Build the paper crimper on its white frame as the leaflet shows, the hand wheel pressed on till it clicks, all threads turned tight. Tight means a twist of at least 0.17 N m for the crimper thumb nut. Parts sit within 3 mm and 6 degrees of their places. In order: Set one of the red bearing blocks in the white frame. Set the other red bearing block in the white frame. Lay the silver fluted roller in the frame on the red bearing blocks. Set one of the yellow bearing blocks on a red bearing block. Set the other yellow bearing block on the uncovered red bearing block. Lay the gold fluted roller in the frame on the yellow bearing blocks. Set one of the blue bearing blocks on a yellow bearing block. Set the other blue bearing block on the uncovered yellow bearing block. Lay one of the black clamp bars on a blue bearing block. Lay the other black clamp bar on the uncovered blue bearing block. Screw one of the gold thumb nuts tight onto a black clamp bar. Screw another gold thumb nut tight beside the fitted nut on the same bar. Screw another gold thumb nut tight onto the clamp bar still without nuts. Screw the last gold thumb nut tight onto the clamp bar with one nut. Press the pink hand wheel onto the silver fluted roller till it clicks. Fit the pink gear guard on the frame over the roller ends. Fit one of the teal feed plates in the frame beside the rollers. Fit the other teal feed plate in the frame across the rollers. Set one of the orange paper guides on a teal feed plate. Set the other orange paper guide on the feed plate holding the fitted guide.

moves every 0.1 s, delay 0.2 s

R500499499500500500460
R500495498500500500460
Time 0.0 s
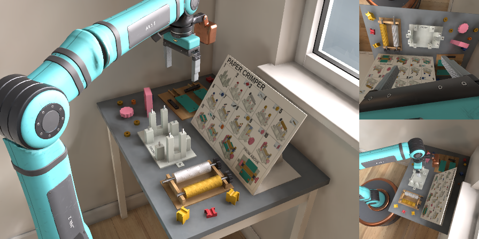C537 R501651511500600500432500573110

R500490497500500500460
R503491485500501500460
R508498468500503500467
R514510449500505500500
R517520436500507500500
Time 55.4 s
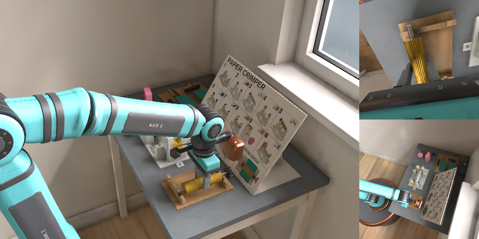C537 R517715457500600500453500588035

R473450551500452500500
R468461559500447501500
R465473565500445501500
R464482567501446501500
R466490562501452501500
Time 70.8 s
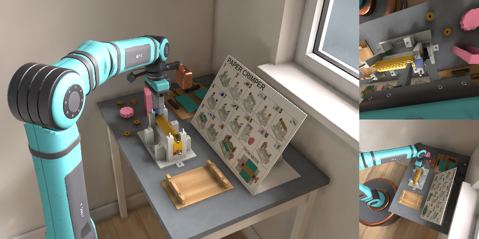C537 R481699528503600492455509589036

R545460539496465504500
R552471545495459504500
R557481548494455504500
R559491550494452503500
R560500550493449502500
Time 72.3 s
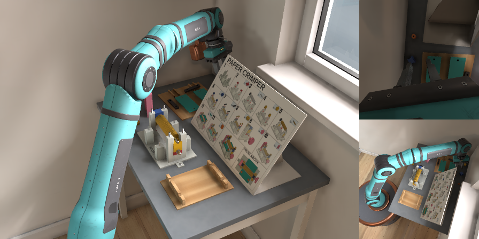C537 R546699585528595486435508425036

R507523506500490498500
hold
R501502500
hold
hold
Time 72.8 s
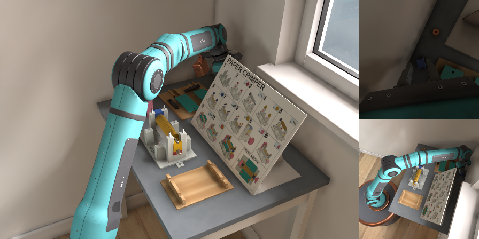C537 R553714592534594492458508410036

R500507499501498500500
R500515499501496500500
R500521499
R500519499
R500512499500499500500
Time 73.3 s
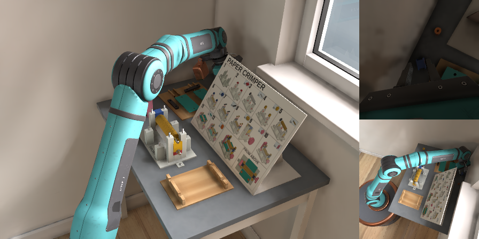C537 R554719592535594494461509408036

hold
hold
hold
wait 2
R499498499500500500464
hold
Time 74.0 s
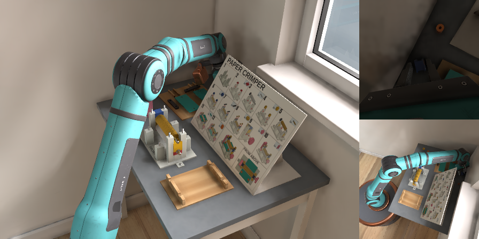C537 R554722592535594494462509408036

hold
R500498499
R500493499
R500484499
R492471494500505500500
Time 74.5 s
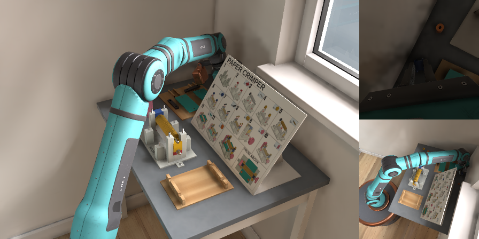C537 R553722592535594494462508408022

R479460486500514500500
R464455475500523501500
R453457466499530501500
R448464458499534501500
R446471453499537501500
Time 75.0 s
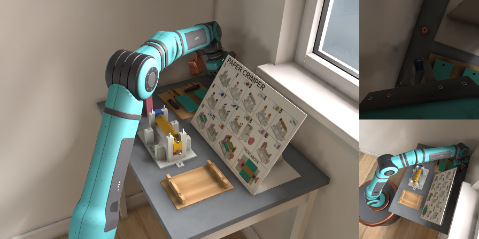C537 R545708587533594488445508417022

R448475448499538501500
R450478443499538502500
R454481440499537502500
R459483436499538502500
R465485433499538502500
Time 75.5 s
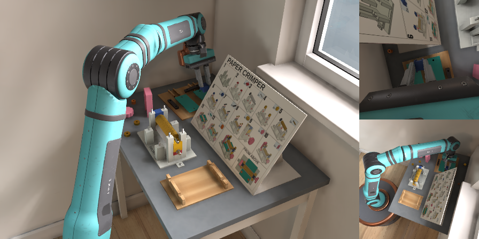C537 R522697565520594472409507459022

R470486430500539502500
R473487429500540503500
R476486429500541503500
R478485430500543502500
R479484430500544502500
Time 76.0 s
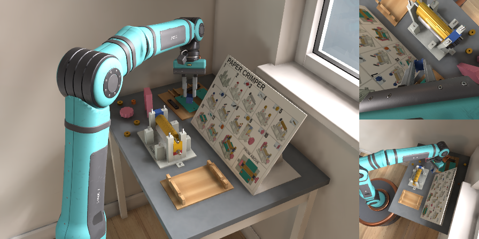C537 R508690535498594466402504517022

R480484430501545502500
R481486431501545502500
R484495438501541501500
R487508451501533501500
R492518468500522500500
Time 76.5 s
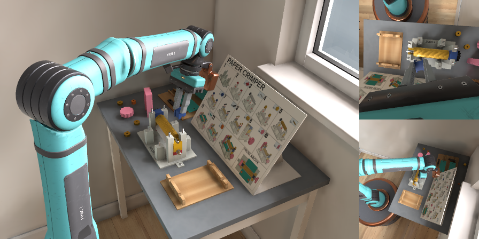C537 R499684505474594477435501576022

R496521484
R499516495
R499509499
hold
R499499499501500500500
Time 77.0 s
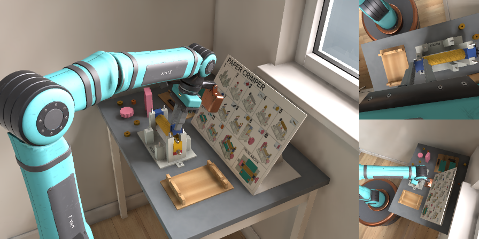C537 R496692494469594484456501590022

hold
hold
R500499500498500499500
R500499500497499499500
R500500500495499498500
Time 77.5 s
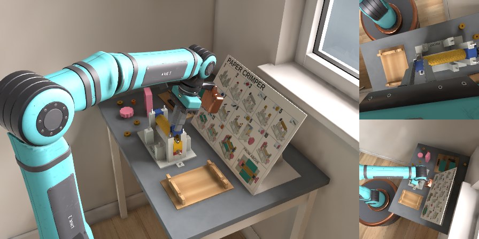C537 R496692494469594485456500590022

R500501499494499498500
R499503499495499498500
R499505499
R499510499
R500515499
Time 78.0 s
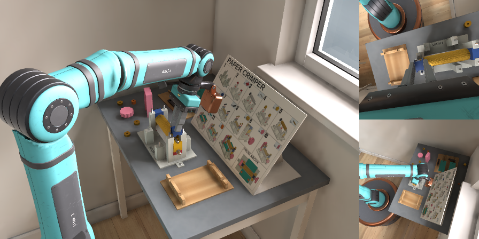C537 R496693494472593478455508589022

R500515499
R500512499
R499507499
hold
hold
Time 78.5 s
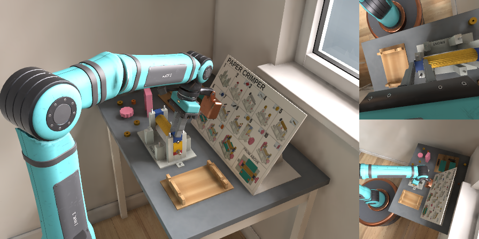C537 R496699494472593477455508589022

hold
R500498499500500500510
R500498499500500500507
hold
hold
R500498500
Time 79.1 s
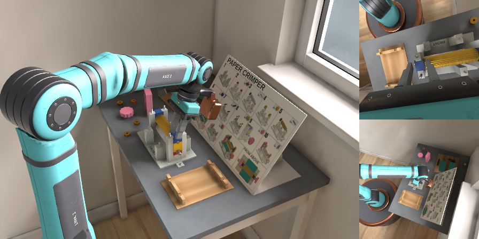C537 R496700494472593477455508589029

R499490500
R499480503500500499500
R499472518501500498500
R498471536502499497500
R498479556504499496500
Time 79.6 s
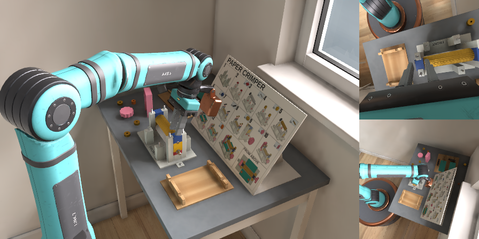C537 R496695495473594477455508589029

R496491567505498495500
R496502572506499494500
R496509573506498493500
R497515573507499493500
R497518573508498492500
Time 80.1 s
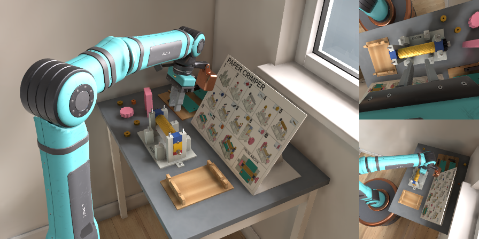C537 R495690521481597483454507588029

R497522572508498492500
R497525571508498493500
R497530569507499493500
R498533566507499494500
R497537558506499494500
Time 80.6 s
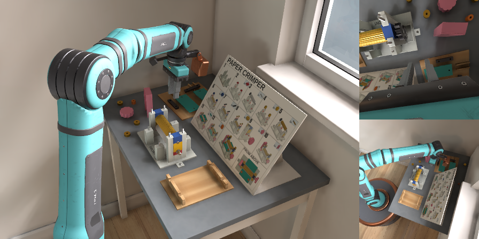C537 R494699554492599492451503587029

R498538548505499496500
R499534532504499497500
R500525517
R500513505502500499500
hold
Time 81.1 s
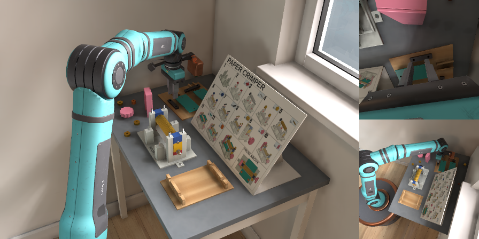C537 R493716576499600499450501587029

hold
hold
R500499499500500500540
R500499499500500500540
R500499499500500500540
R500499499500500500531
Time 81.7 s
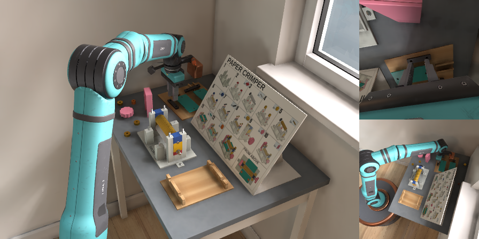C537 R493718577500600500450500587032

hold
hold
R500500499
R500507499
R500516499
R500520499
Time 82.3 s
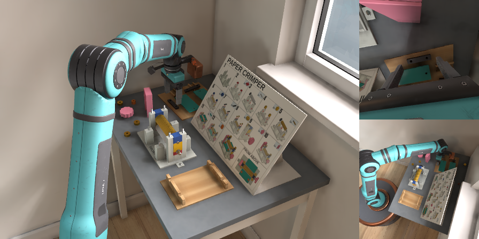C537 R493718577500600500450500587085

R500519499
R500511499
hold
hold
hold
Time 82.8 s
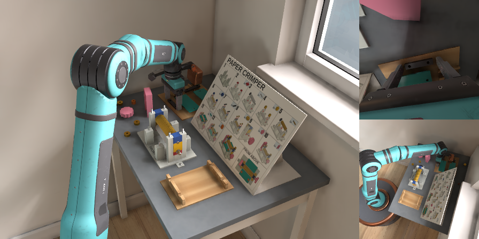C537 R493726577500600500450500587085

R500499499501500500460
R500499499501500500460
R500499499500500500460
R500498499500500500490
R500496499500500500490
R500487498500499500490
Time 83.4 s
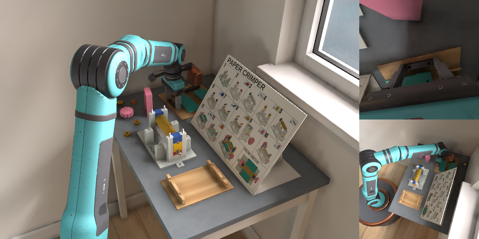C537 R493727577500600500450500587071

R500475496500495500500
R497457488500483500500
R494443477500470500500
R491437463500458500500
R488440451500449500500
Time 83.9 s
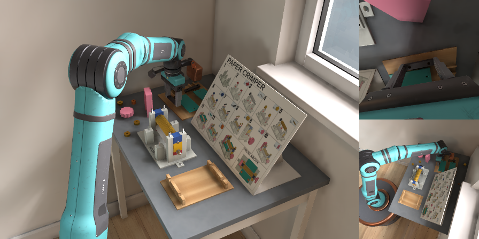C537 R492717575500600500440500580071

R486448442500444500500
R484455437500442500500
R483463432500443500500
R483471430499447500500
R484485435499456500500
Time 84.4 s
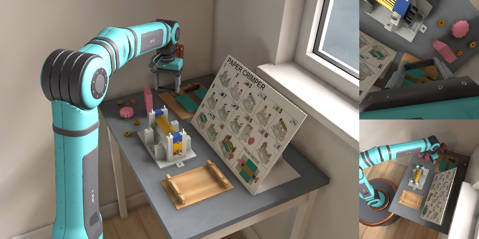C537 R487695555500600501402500520071

R487499445499467500500
R492512465499480501500
R496517483
R499513495500497500500
R499506499500499500500
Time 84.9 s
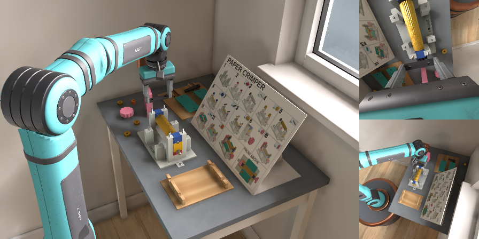C537 R481689529500600500409500458071

R500500499
hold
R500499499
hold
R499501499
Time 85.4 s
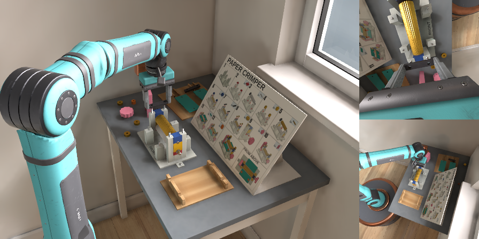C537 R481693528500600500410500455071

R500504499
R500506499
R500507499
R500508499
R500510499
R500509499
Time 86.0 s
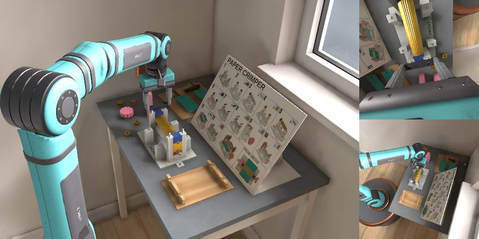C537 R481695528500600500410500456071

R500507499
R500504499
hold
hold
R500500498499501500510
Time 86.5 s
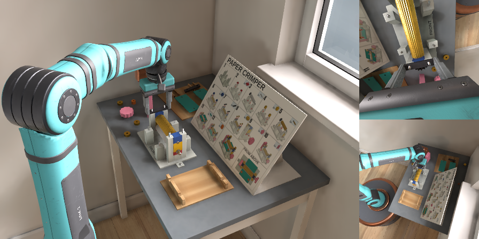C537 R481699528500600500410500456071

R500500498499501500507
R499498499
R499489499
R501479502501502500500
R506471515502509500500
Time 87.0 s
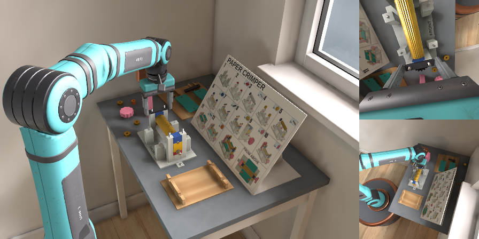C537 R481700528500600499410499456078

R512469532503518501500
R519478550503527502500
R523490561504533502500
R526502567506539502500
R526508568507543501500
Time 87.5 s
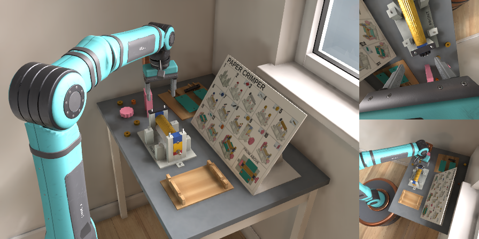C537 R484689538499600502404499474078

R526513567507546500500
R527517567507547499500
R527521566508547498500
R527525564508546497500
R526528562507544496500
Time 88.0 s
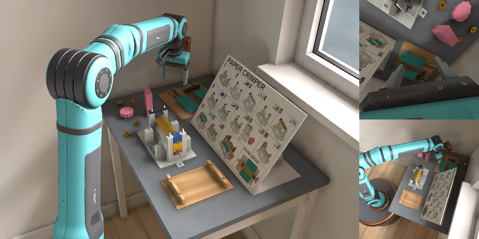C537 R496693568501599511408497538078

R525532559505541496500
R522536552504535496500
R519538543504528496500
R513532527503519497500
R507524514502512498500
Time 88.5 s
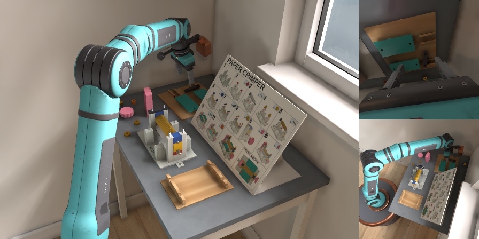C537 R507706596515598514450495587078

R502513504
hold
hold
hold
R500499499500500500460
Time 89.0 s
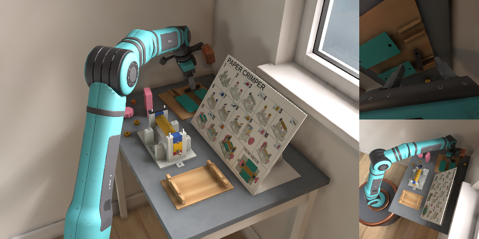C537 R510717603520597513467494594078

R500498499500500500460
R500498499500500500460
R500498499500500500473
hold
hold
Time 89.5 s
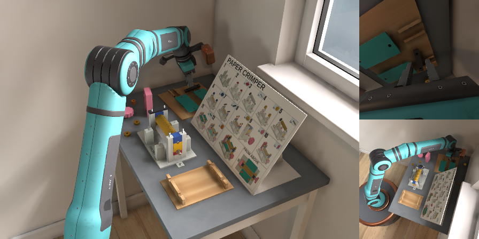C537 R510717604520597513467494594024

R500500499
R500507499500500499500
R501516499
R501521499501500499500
R500519499
R500511499
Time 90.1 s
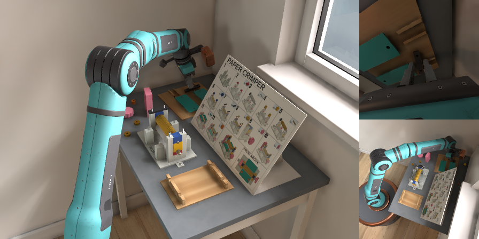C537 R510721604521597513467495594024

hold
hold
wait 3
R500498499500500500476
hold
hold
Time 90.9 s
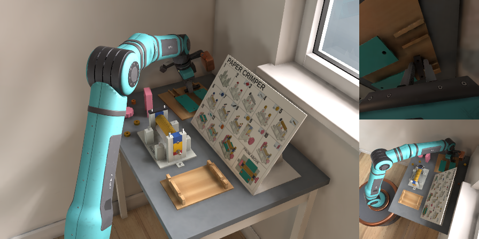C537 R511725604521597513467494594024

hold
R499493498
R499483498
R498468489500499501500
R496455474499499502500
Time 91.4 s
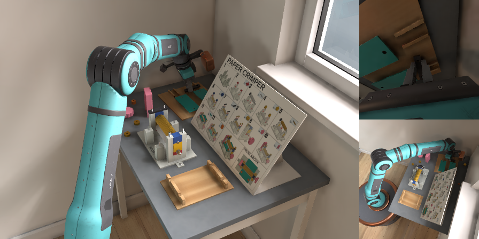C537 R510723604521597513467494594015

R494449456498499502500
R492450443498498503500
R491457435498498503500
R491463431497498504500
R490467429496498504500
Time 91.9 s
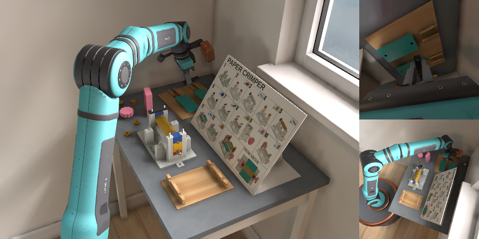C537 R508705588518598512465495594015

R489470428496497505500
R489473426496497505500
R489475424497497505500
R488478424497497505500
R489480423496497504500
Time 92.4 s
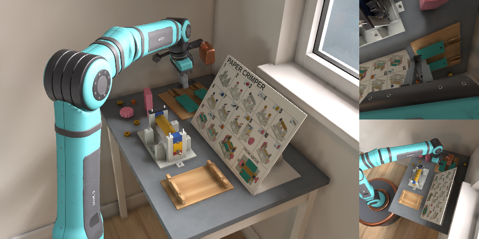C537 R504692556511599508462497592015

R488483424496497504500
R489486423496498504500
R489490422496498504500
R489494422497498504500
R489503426497498503500
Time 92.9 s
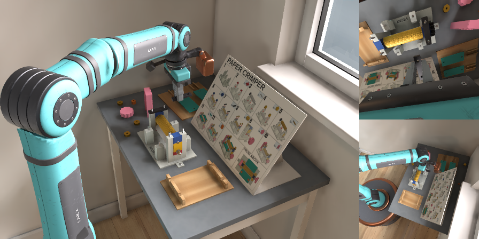C537 R498684519504600503458499591015

R491514435497498502500
R493523452
R496525473498499501500
R499519490
R500510498
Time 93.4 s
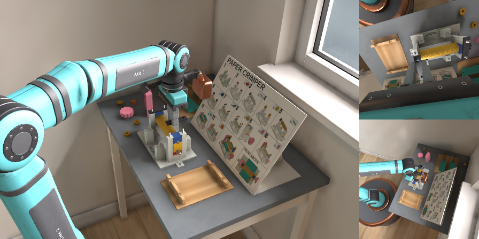C537 R495689494501600500456500590015

hold
hold
R499499499
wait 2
R499502499
R499505499
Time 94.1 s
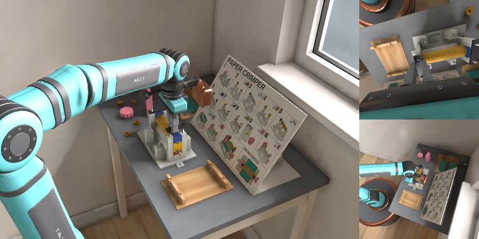C537 R495693493500600500456500590015

R500509499
R500510500
R500511500
R499511500
R499507499
